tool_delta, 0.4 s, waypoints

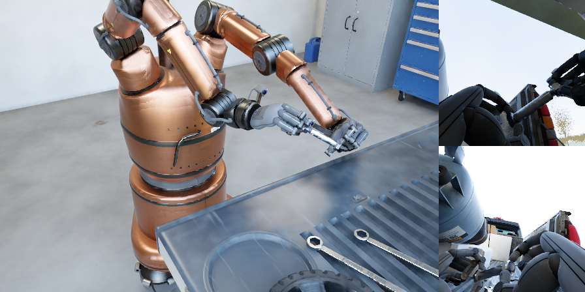R 174 344 623, 87 40 -29, 8 -70 -71, 8, tips 15 24 91, 15 53 92, 5 36 62, -8 34 55. L 227 372 600, -59 10 -80, -37 85 38, 7, tips 15 -25 91, 15 -52 91, 5 -38 52, -8 -36 47. Camera 1326, 0 52 85, 100 1 0

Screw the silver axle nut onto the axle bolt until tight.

R500500503500500500497t500503498i500496498m500500499r500500500 L500500500500500500493t502491497i501507496m500500500r500500500
